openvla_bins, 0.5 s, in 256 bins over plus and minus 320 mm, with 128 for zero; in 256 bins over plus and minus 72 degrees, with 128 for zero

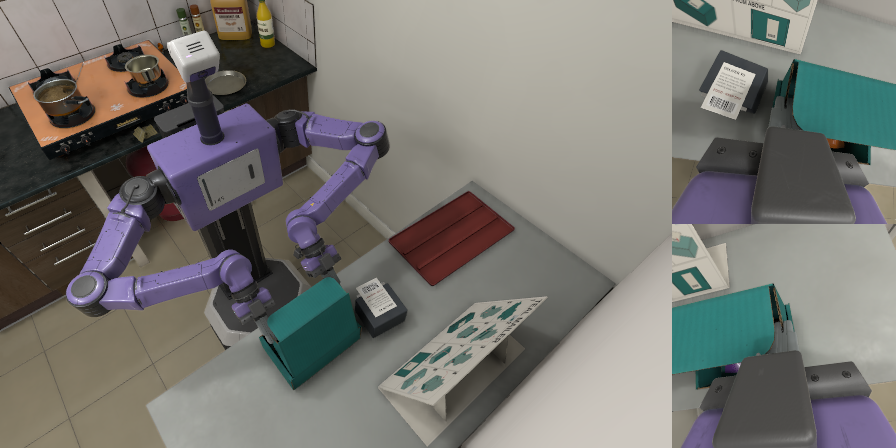R -168 294 1084, 44 88 17, -80 47 -36, 1. L 4 185 1168, 47 86 19, -76 50 -41, 1. Base. Camera 1215, -1 -62 -78

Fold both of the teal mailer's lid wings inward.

124 128 137 114 137 120 0 124 128 136 114 136 121 0 128 128 128
